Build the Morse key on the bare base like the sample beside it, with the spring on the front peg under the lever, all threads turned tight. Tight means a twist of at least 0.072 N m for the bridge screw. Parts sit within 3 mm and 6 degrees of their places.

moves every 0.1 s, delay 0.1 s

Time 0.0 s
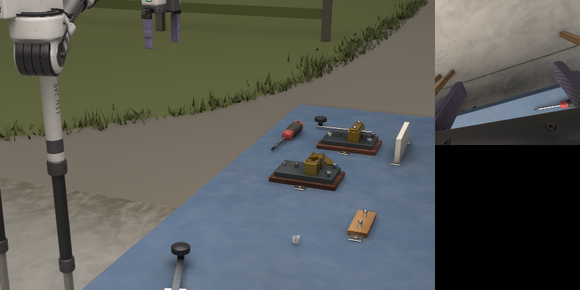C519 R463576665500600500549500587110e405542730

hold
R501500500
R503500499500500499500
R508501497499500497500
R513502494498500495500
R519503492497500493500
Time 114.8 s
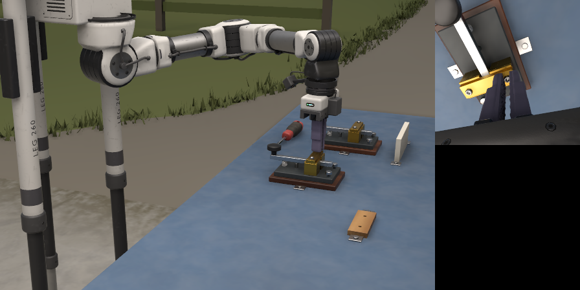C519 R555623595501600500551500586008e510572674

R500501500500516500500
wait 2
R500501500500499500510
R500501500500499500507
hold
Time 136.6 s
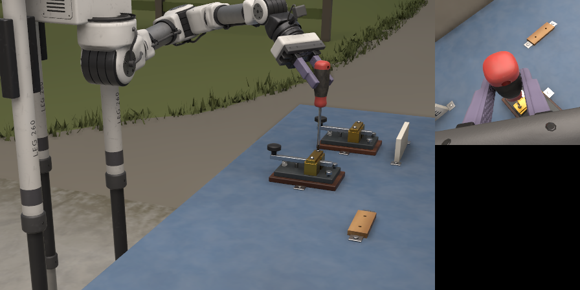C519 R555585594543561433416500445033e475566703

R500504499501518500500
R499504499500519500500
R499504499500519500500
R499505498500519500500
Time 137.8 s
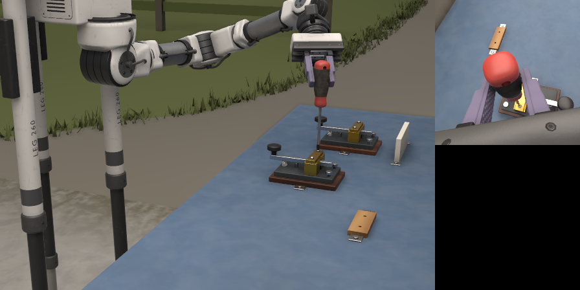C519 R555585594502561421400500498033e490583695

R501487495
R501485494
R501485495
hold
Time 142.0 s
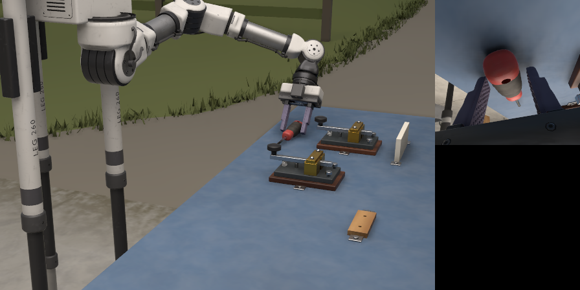C519 R550636672475583450589500455048e478560701

hold
R500493500
R500485500e499488497
R500471500
R500459499
R500449500
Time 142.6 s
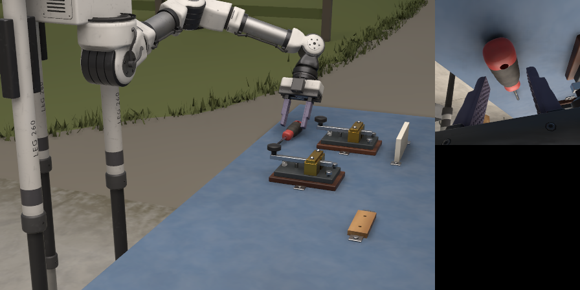C519 R550630672475583450589500455048e478556700

R500447500
R500452500e494487498
R500460500e496494500
R500472500
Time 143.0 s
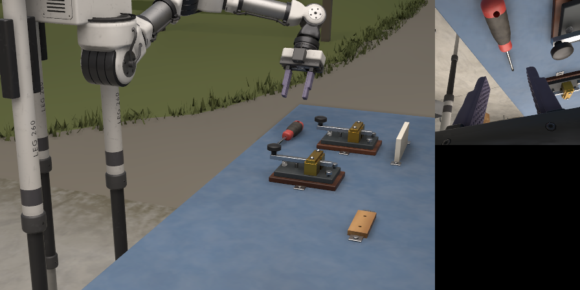C519 R550609672475583451589500455048e475547698

R500482500
R500492499
hold
hold
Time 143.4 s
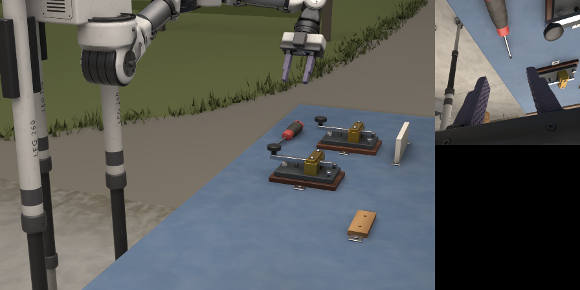C519 R550601672475583450589500455048e474545698

hold
hold
hold
hold
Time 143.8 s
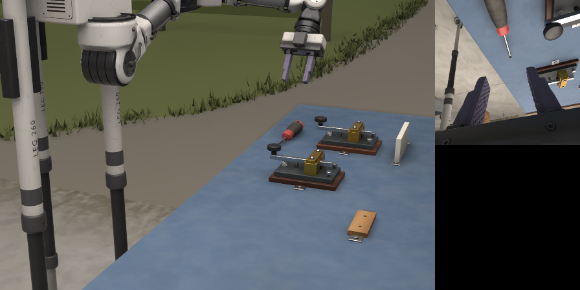C519 R550601672475583450589500455048e474545698

hold
hold
hold
hold
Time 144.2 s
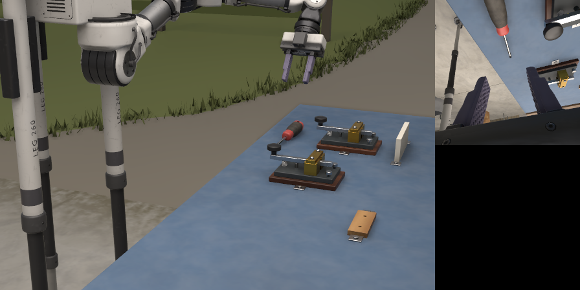C519 R550601672475583450589500455048e474545698

done
